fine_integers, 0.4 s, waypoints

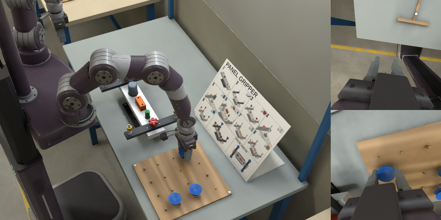R 392 -397 33, 0 0 -100, -20 -98 1, 46. L 262 408 167, 0 0 -100, -21 -98 0, 37. Base. Camera -271 -1192 1448, 39 54 -74, 82 -58 0
39214,-39652,3301,31204,-3165,-47,4635,26154,40806,16677,-31221,3344,36,3700,0,0,0

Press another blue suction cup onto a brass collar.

38968,-38540,8626,31203,-3165,-32,3638,26145,40807,16682,-31230,3346,42,3700,-2,-4,0
